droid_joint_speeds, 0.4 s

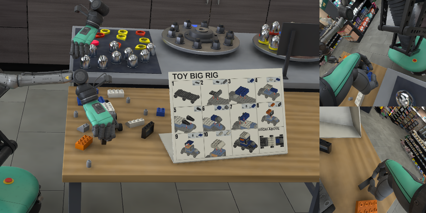R joints 40 20 -29 70 2 -72 55, 627 -267 42, 1 1 -100, 83 -56 0, 0, tips 18 36 106, 19 56 108, 6 43 70, -10 41 62, -21 40 56. L joints 91 61 -107 101 124 -63 -85, 394 191 121, -1 1 -100, 36 93 1, 5, tips 18 -32 106, 18 -61 108, 7 -43 74, -10 -41 66, -22 -39 60. Torso joints 302. Base. Camera 1015 -1747 969, -12 88 -46, 98 18 8

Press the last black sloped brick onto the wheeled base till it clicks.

[0.00, 0.00, 0.00, 0.02, 0.00, -0.02, 0.00, 1.00, 0.000, 0.000, 0.000, 0.000, 0.000, 0.000, 0.000, 0.000, 0.000, 0.000, 0.000, 0.000, 0.000, 0.000, 0.000, 0.00, 0.00, 0.00, 0.00, 0.00, 0.00, 0.00, 0.95, 0.000, 0.000, 0.000, 0.000, 0.000, 0.000, 0.000, 0.000, 0.000, 0.000, 0.000, 0.000, 0.000, 0.000, 0.000, 0.000, 0.000, 0.000, 0.000]
